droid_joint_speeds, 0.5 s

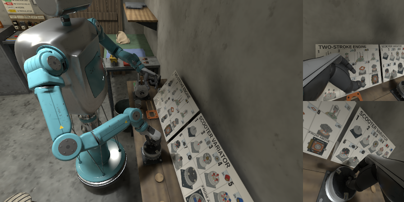R joints 29 45 -50 109 15 -74 66, 462 -257 120, 0 0 -100, 97 -24 0, 9, tips 15 30 125, 15 63 125, 6 45 63. L joints 19 43 -42 127 16 -52 94, 432 90 231, 19 -72 -67, -97 -25 0, 15, tips 15 -26 124, 15 -69 125, 6 -44 74. Torso joints 445. Base. Camera 445 -732 836, -1 75 -66, 100 6 6

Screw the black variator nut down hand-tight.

[0.43, 0.35, -0.40, -0.36, 1.60, 1.00, -2.24, 0.88, 0.000, -0.007, 0.001, 0.000, 0.001, 0.002, 0.000, 0.000, 0.004, 0.00, 0.00, 0.00, 0.00, 0.00, 0.00, 0.00, 0.84, 0.000, 0.000, 0.000, 0.000, 0.000, 0.000, 0.000, 0.000, 0.000, 0.000, 0.000, 0.000, 0.000]
